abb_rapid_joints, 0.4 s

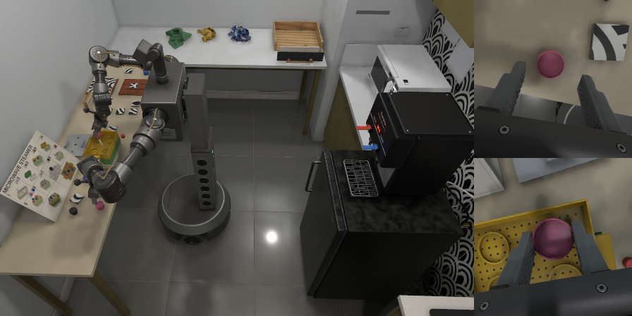R joints 111 -12 -115 106 -69 -12 29, 495 32 159, 46 -1 -89, -3 -100 0, 41. L joints 109 78 -125 132 -64 -21 -41, 392 447 99, 29 0 -96, 1 -100 0, 58. Torso joints 754. Base. Camera -354 1400 1522, 1 -65 -76, -100 -2 0
T_ROB_R: MoveAbsJ [111.3,-12.0,-115.4,106.2,-68.9,-11.7,28.6], vmax, fine, tool0;
T_ROB_R: g_MoveTo 40.6;
T_ROB_L: MoveAbsJ [109.3,78.2,-124.9,132.0,-64.3,-21.0,-40.9], vmax, fine, tool0;
T_ROB_L: g_MoveTo 57.6;
Set_torso [753.9];
Set_base [0.0,0.0,0.0];

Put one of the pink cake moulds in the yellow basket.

T_ROB_R: MoveAbsJ [107.4,-13.1,-117.9,104.6,-68.0,-15.1,28.6], vmax, fine, tool0;
T_ROB_R: g_MoveTo 36.8;
T_ROB_L: MoveAbsJ [109.3,78.2,-124.9,132.0,-64.3,-21.0,-40.8], vmax, fine, tool0;
Set_base [-0.1,0.0,0.0];
